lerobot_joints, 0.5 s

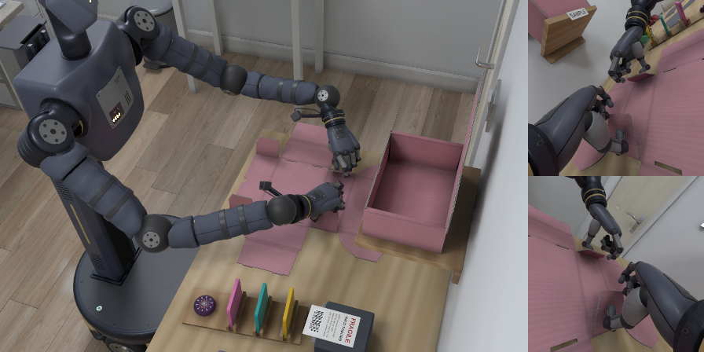R joints 48 9 -38 61 69 -47 -41, 688 17 43, 22 32 -92, 50 77 39, 31, tips 18 15 107, 16 78 107, 6 44 74, -10 40 66, -21 39 60. L joints 44 21 -23 63 78 -59 -56, 688 140 41, 22 -32 -92, -51 77 -39, 30, tips 17 -16 107, 16 -78 108, 6 -44 75, -10 -40 66, -21 -39 60. Torso joints 661. Base. Camera 931 -977 1313, -26 62 -74, 94 33 -6
{"right_j1.pos": 48.3, "right_j2.pos": 9.4, "right_j3.pos": -38.2, "right_j4.pos": 61.1, "right_j5.pos": 68.7, "right_j6.pos": -47.2, "right_j7.pos": -41.5, "right_grip.pos": 32, "right_thumb_x.pos": 17.8, "right_thumb_y.pos": 15.3, "right_thumb_z.pos": 107.1, "right_index_x.pos": 16.3, "right_index_y.pos": 77.8, "right_index_z.pos": 107.2, "right_middle_x.pos": 5.9, "right_middle_y.pos": 43.8, "right_middle_z.pos": 74.4, "right_ring_x.pos": -10.0, "right_ring_y.pos": 40.4, "right_ring_z.pos": 66.0, "right_little_x.pos": -21.5, "right_little_y.pos": 39.3, "right_little_z.pos": 59.6, "left_j1.pos": 43.5, "left_j2.pos": 20.6, "left_j3.pos": -23.3, "left_j4.pos": 62.5, "left_j5.pos": 77.7, "left_j6.pos": -59.3, "left_j7.pos": -56.5, "left_grip.pos": 32, "left_thumb_x.pos": 17.3, "left_thumb_y.pos": -15.6, "left_thumb_z.pos": 107.1, "left_index_x.pos": 16.2, "left_index_y.pos": -78.0, "left_index_z.pos": 107.6, "left_middle_x.pos": 6.1, "left_middle_y.pos": -43.7, "left_middle_z.pos": 74.7, "left_ring_x.pos": -9.9, "left_ring_y.pos": -40.3, "left_ring_z.pos": 66.2, "left_little_x.pos": -21.5, "left_little_y.pos": -39.3, "left_little_z.pos": 59.6, "t1.pos": 661.0, "forward.pos": 0.0, "left.pos": 0.0, "turn_left.pos": 0.0}

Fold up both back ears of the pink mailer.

{"right_j1.pos": 48.6, "right_j2.pos": 6.7, "right_j3.pos": -39.4, "right_j4.pos": 55.8, "right_j5.pos": 67.7, "right_j6.pos": -45.5, "right_j7.pos": -43.1, "right_grip.pos": 33, "right_thumb_x.pos": 15.8, "right_thumb_y.pos": 14.3, "right_thumb_z.pos": 107.1, "right_index_x.pos": 16.3, "right_index_y.pos": 77.8, "right_index_z.pos": 107.2, "right_middle_x.pos": 5.9, "right_middle_y.pos": 43.9, "right_middle_z.pos": 74.8, "right_ring_x.pos": -10.0, "right_ring_y.pos": 40.4, "right_ring_z.pos": 66.0, "right_little_x.pos": -21.1, "right_little_y.pos": 39.6, "right_little_z.pos": 58.9, "left_j1.pos": 43.6, "left_j2.pos": 18.5, "left_j3.pos": -24.8, "left_j4.pos": 59.1, "left_j5.pos": 75.9, "left_j6.pos": -57.5, "left_j7.pos": -57.3, "left_grip.pos": 32, "left_thumb_x.pos": 16.3, "left_thumb_y.pos": -14.6, "left_thumb_z.pos": 107.1, "left_index_x.pos": 16.2, "left_index_y.pos": -77.7, "left_index_z.pos": 107.7, "left_middle_x.pos": 6.1, "left_middle_y.pos": -43.7, "left_middle_z.pos": 74.8, "left_ring_x.pos": -9.9, "left_ring_y.pos": -40.6, "left_ring_z.pos": 66.2, "left_little_x.pos": -21.0, "left_little_y.pos": -39.6, "left_little_z.pos": 58.9, "t1.pos": 661.1, "forward.pos": -0.1, "left.pos": 0.0, "turn_left.pos": 0.0}
